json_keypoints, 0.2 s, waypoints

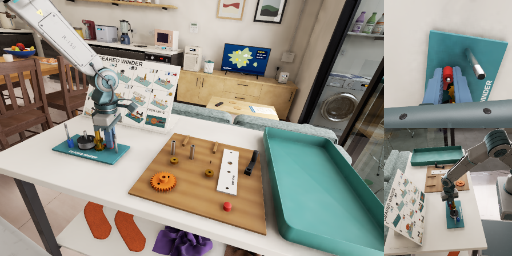R 503 135 31, 0 0 -100, -91 -42 0, 13. Camera 100 -329 406, 82 33 -46, 42 -90 10
{"arm": {"points": [503.5, 135.4, 151.3, 518.4, 142.2, 31.3, 488.1, 128.1, 31.3]}}

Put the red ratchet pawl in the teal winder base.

{"arm": {"points": [503.6, 135.4, 151.2, 522.2, 143.9, 31.2, 484.7, 126.4, 31.3]}}
